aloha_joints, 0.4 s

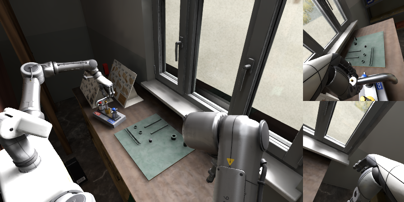R joints 85 109 -45 102 -89 98 -137, 454 -480 1224, 0 1 -100, 88 -48 0, 104, tips 9 -10 133, 25 112 135, 7 113 135, -11 113 131. L joints 108 88 -112 88 144 -62 -55, 600 454 995, -9 -1 -100, -49 87 4, 18, tips 16 -33 134, 25 -67 135, 6 -67 135, -12 -47 60. Torso joints 620. Base. Camera 101 -566 1690, 55 61 -57, 71 -70 -5
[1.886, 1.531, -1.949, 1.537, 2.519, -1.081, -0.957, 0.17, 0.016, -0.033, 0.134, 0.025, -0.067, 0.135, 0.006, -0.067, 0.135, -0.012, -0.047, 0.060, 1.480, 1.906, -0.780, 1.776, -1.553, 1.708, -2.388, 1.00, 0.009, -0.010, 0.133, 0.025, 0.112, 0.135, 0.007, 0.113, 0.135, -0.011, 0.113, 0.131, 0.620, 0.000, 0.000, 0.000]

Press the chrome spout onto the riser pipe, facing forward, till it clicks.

[1.861, 1.546, -1.953, 1.474, 2.532, -1.135, -1.004, 0.03, 0.018, -0.064, 0.122, 0.023, -0.052, 0.130, 0.006, -0.052, 0.128, -0.012, -0.047, 0.060, 1.482, 1.904, -0.779, 1.774, -1.554, 1.710, -2.389, 1.00, 0.009, -0.010, 0.133, 0.025, 0.112, 0.135, 0.007, 0.113, 0.135, -0.011, 0.113, 0.131, 0.620, 0.000, 0.000, 0.000]
